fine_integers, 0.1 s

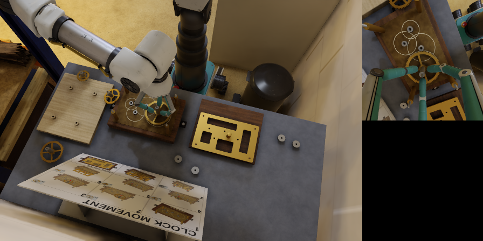R 454 22 63, 3 -5 -100, -61 79 -6, 23, tips 0 -18 199, 16 9 199, -16 9 199. Base. Camera 784 214 872, -36 -12 -93, -32 95 0
45426,2244,6289,-10099,29608,-954,2328,0,-1798,19913,1552,881,19899,-1576,929,19912,0,0,0

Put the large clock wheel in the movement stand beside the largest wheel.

45466,2215,8126,-10101,29610,-958,2351,0,-1825,19908,1490,878,19891,-1504,921,19900,0,1,0
